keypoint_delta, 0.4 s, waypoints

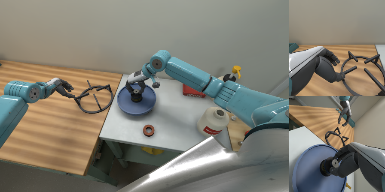R -41 512 430, 1 100 0, -97 1 23, 26, tips 15 26 124, 24 67 125, 6 68 125. L -355 494 408, 36 91 22, 51 0 -86, 37, tips 15 -21 124, 21 -72 125, 4 -73 125. Base. Head -28 52. Camera 607, 0 79 62, 100 0 0

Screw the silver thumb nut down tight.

R500498501489501529508500471t502507499i500498499m500497499 L500500500498500504502500497t500501500i500500500m500500500 B500500500
